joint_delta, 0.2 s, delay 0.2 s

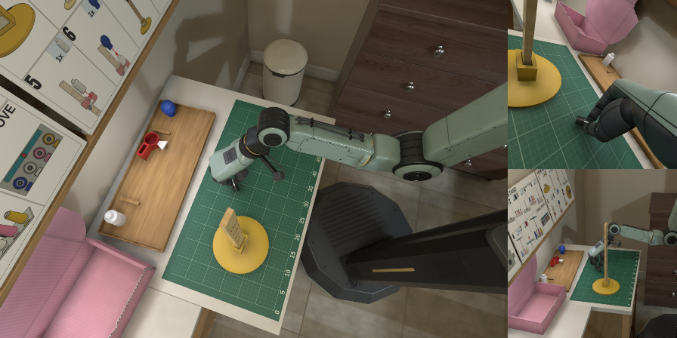R joints -61 7 99 14 -72 -23, 278 492 27, -1 -1 -100, 11 99 -1, 0, tips 20 43 149, 22 62 150, 8 54 76, -13 52 67. Torso joints 689. Base. Camera 10 513 810, 33 -11 -94, -35 -94 -1

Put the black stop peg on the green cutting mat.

R506500486504513490500t503512497i500498499m500499501r500499501 B500500500
